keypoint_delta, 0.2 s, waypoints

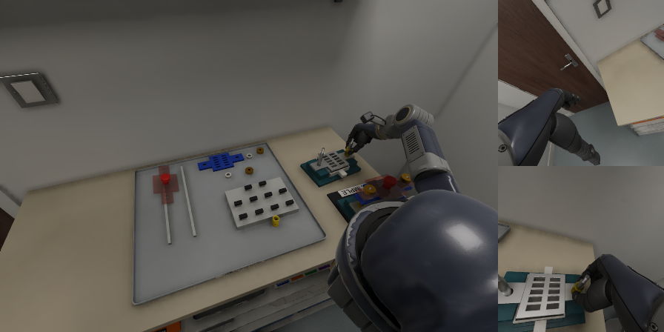R 364 527 633, -27 96 1, 0 -1 100, 6, tips 15 33 124, 15 63 126, 7 45 62, -10 43 56, -22 42 51. L -562 259 -60, 0 100 0, 56 0 -83, 96, tips 15 12 123, 21 -106 124, 4 -106 125, -13 -107 122, -28 -104 102. Base. Head -34 44. Camera 606, 0 70 72, 100 0 0

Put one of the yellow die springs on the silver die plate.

R500491500500499495500499505t500496500i500504500m500500500r500500500l500500500 L500500500500500500500500500 B500501501
